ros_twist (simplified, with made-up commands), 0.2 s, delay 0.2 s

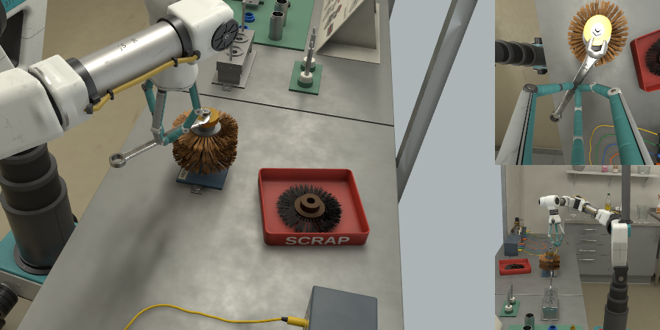R 435 -91 171, -15 10 -98, 87 -47 -18, 4, tips 0 -15 198, 4 4 199, -3 4 199. Base. Camera 764 -742 767, -19 72 -67, 95 32 7

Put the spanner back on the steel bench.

twist: {linear: {x: 0.063, y: -0.102, z: -0.172}, angular: {x: -0.03, y: 0.03, z: -1.08}}
gripper: {position: 0.043}
thumb: {thumb_x: 0.000, thumb_y: 0.000, thumb_z: 0.000}
index: {index_x: 0.000, index_y: 0.000, index_z: 0.000}
middle: {middle_x: 0.000, middle_y: 0.000, middle_z: 0.000}
cmd_vel: {linear: {x: 0.000, y: 0.000}, angular: {z: 0.00}}
